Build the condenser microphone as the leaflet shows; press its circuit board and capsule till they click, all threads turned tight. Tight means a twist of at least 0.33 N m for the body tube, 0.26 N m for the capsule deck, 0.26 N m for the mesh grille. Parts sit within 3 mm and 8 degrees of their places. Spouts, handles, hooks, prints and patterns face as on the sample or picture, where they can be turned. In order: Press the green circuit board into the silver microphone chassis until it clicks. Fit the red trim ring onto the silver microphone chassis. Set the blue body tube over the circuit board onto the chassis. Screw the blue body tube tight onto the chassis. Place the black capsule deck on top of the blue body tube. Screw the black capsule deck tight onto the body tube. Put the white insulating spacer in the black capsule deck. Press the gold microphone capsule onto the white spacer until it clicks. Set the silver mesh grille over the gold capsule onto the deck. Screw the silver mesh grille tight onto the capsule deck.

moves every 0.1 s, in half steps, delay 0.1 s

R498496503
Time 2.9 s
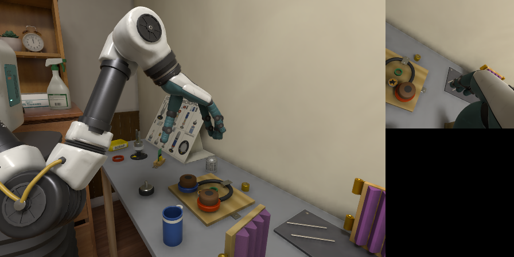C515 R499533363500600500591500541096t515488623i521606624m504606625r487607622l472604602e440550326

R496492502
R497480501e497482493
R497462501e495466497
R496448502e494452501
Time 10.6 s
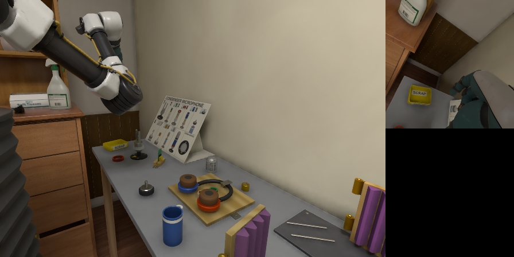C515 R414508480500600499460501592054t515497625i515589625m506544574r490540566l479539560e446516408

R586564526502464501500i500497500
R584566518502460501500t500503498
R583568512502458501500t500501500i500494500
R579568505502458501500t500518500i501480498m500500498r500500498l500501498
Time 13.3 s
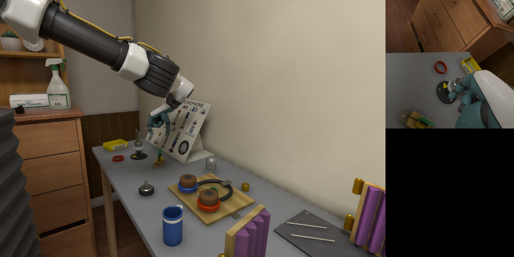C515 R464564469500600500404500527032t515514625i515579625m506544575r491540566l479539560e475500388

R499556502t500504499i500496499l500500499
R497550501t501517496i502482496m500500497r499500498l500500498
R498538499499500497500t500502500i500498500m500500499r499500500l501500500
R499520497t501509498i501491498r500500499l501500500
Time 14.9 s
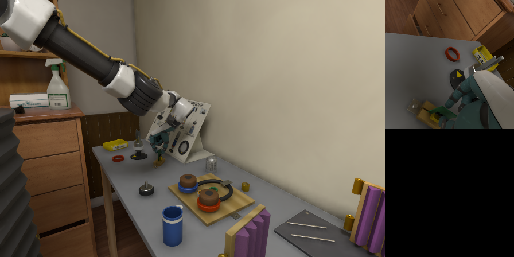C515 R464584470500600500404500527006t515533624i516563624m506544573r490540565l479539559e463513395

Rt501503500i501497500m500500499r500500499l500500499
Rt501505499i501496499m500500497r500500497l501500497
Rt500504500i500497500m500500501r500500501l501500500
Ri499499501r500500502
Rt499501501i499500501l500500502
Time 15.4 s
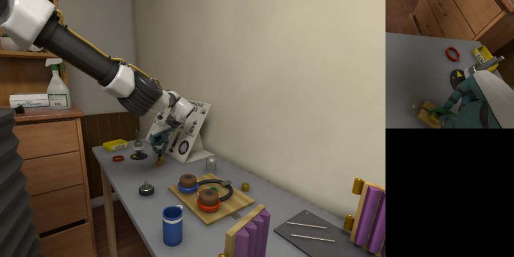C515 R464584470500600500404500527001t516536623i516560624m506544572r490540564l479539557e463513394

Rt500503501i500497501
Rt500504500i501495500
Rt500505500i501495500
Rt500505500i501494500
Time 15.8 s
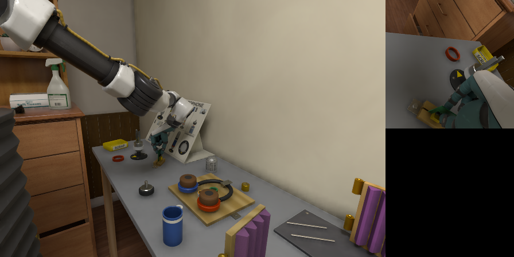C515 R464584470500600500404500527000t515538625i516560626m506543574r490540566l479539559e463513394

Ri501495500
R498486499t500502499i500497499
R498466499t501506497i501494497m500500498r500500498l500500499
R491442503t501508497i501493497m500500497r500500497l501500497
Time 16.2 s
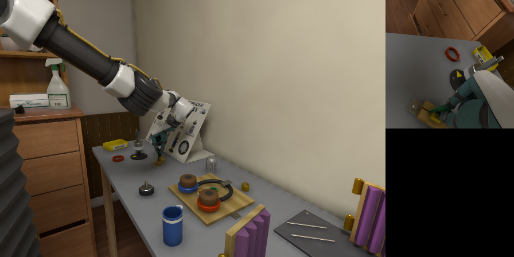C515 R464584470500600500404500527000t515541625i517555626m506543574r490540566l479539559e463513394

R475422512t501509497m500500497
R457412522i501493498m500500497r500500497
R443406532t501507498m500500497r500500497l500500498
R437408537i501492497m500500497l500500498
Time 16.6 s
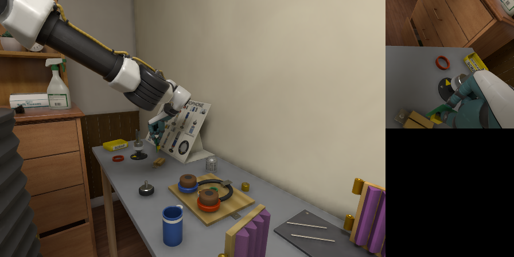C515 R460570473500600500404500527000t515543624i517555626m506544571r490540563l479539557e468508392

R434412540m500500497r500500497l500500498
R441426535500510500500m500500497l501501498
R456446526500528500500
R473468515502546501500m500501498r500501499l500501499
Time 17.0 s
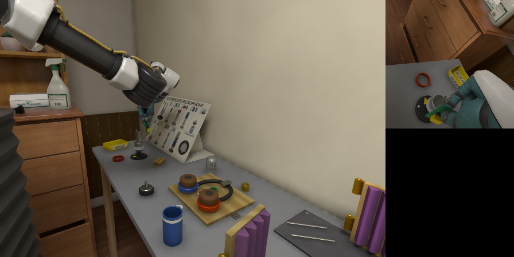C515 R447553481500600500404500529000t515542624i516554625m507544567r490540560l479539554e465507397

R483480508502556501500
R488486504502562501500
R486488503501564503500m500500499r500501499l500501499
R486490503501566503500
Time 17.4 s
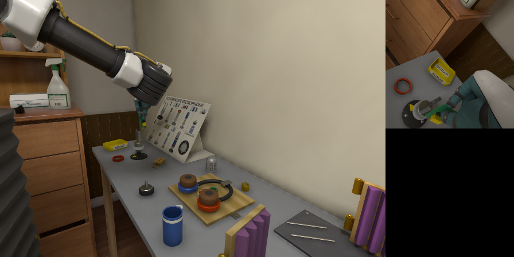C515 R443549484500600501421500562000t515542624i516554625m507545565r490541559l479540553e471505391

R488490504502566501500
R489490505502566501500r499501499
R488490504502566501500
R488492504502566501500
